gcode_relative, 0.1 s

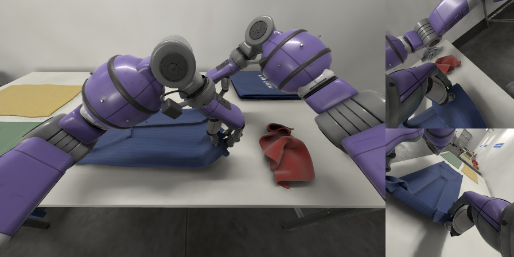R 611 -79 890, 0 0 -100, 3 100 0, 6, tips 16 39 122, 21 60 125, 4 60 124, -13 58 122. L 413 -75 891, 0 0 -100, 3 100 0, 4, tips 16 -40 123, 20 -59 125, 4 -59 124, -13 -55 122. Base. Head 0 46. Camera 205 0 1159, 70 0 -72, 0 -100 0

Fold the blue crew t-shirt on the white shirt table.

T1 G91 G1 X0.0 Y3.8 Z9.5 A0.0 B0.0 C0.0 S0.0
T2 G91 G1 X0.0 Y4.0 Z9.5 A0.0 B0.0 C0.0 S0.0
